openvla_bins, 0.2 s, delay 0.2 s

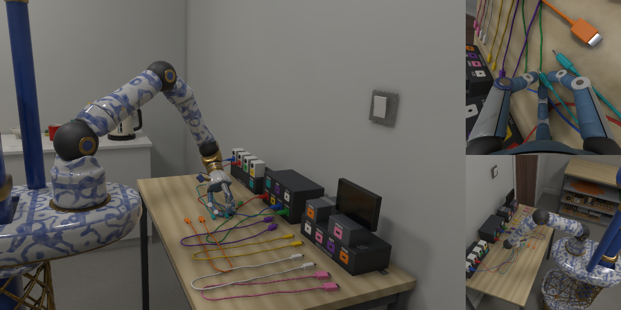R -22 193 1261, 26 87 -42, -31 49 81, 18, tips 0 -18 147, 15 7 146, -15 7 147. Base. Camera 547, 4 -96 -27

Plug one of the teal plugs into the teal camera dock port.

128 129 128 128 128 128 0 128 136 124 119 122 123 137 123 123 128 128 128
